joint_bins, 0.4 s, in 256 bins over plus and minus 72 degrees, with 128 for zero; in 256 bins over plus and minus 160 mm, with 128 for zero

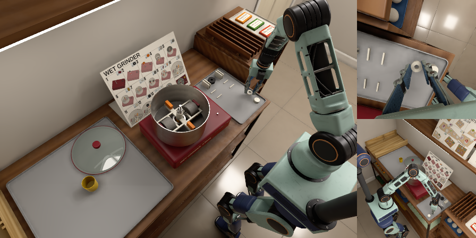R joints 13 47 -30 106 37 37 -9, 416 -281 50, -1 0 -100, -83 -56 0, 31. Torso joints 397. Base. Camera 158 552 926, 37 -40 -84, -69 -72 4

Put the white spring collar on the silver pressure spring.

103 111 116 138 120 136 147 36 129 128 128 128
